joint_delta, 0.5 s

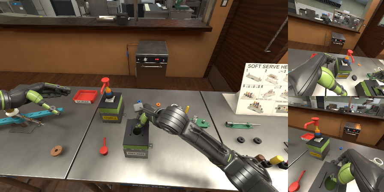R joints 44 13 -57 119 26 -84 76, 407 101 993, -7 51 -86, 99 15 1, 15, tips 15 25 124, 15 65 125, 6 45 63, -10 43 56, -22 42 51. L joints 90 116 -87 125 117 -37 33, 363 374 1116, 25 -73 -64, -95 -33 0, 96, tips 15 12 123, 21 -106 124, 4 -106 125, -13 -107 122, -28 -104 102. Torso joints 460. Base. Head 11 43. Camera 103 18 1435, 72 13 -68, 18 -98 0

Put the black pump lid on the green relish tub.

R499500499497501500499513t500490501i500513501m500499509r500498506l501497506 L500500500500500500500500 B500500500
